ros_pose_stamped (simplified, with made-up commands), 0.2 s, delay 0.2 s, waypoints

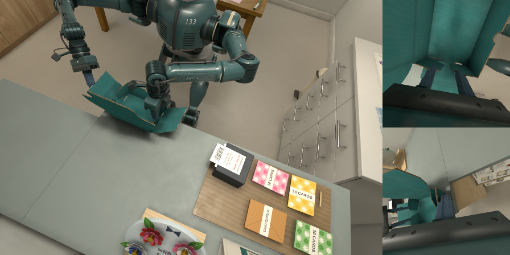R 523 -188 87, 52 46 -72, -1 -84 -55, 0. L 501 87 75, 2 -1 -100, -100 1 -2, 47. Base. Camera 873 302 741, -47 -9 -88, -37 93 10
right_pose: {position: {x: 0.5233, y: -0.1881, z: 0.0874}, orientation: {x: -0.923, y: 0.083, z: -0.256, w: 0.274}}
right_gripper: {position: 0.0000}
left_pose: {position: {x: 0.5015, y: 0.0873, z: 0.0751}, orientation: {x: -0.703, y: 0.711, z: -0.008, w: 0.004}}
left_gripper: {position: 0.0466}
base: {forward: 0.0000, left: 0.0000, turn_left: 0.000}

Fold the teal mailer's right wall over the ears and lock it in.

right_pose: {position: {x: 0.5238, y: -0.1827, z: 0.0905}, orientation: {x: -0.923, y: 0.084, z: -0.257, w: 0.273}}
right_gripper: {position: 0.0014}
left_pose: {position: {x: 0.5015, y: 0.0855, z: 0.0577}, orientation: {x: -0.703, y: 0.711, z: -0.005, w: -0.001}}
left_gripper: {position: 0.0189}
base: {forward: 0.0000, left: 0.0004, turn_left: 0.000}
